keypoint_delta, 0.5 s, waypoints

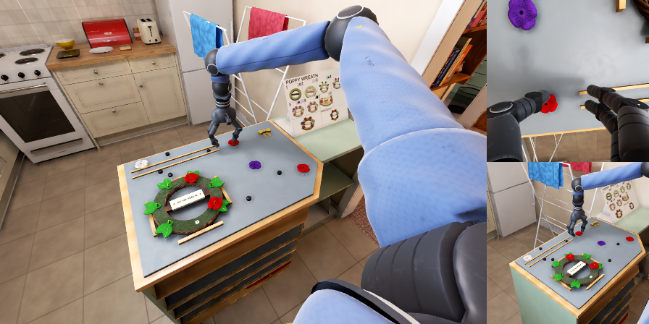R -87 604 809, 0 100 -1, -95 -1 -31, 65, tips 0 -44 176, 15 43 178, -15 43 178. Base. Camera 682, 0 68 73, 100 0 0

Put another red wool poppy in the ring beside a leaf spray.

R536520559504498507497500500t500500500i500500500m500500500 B500500500
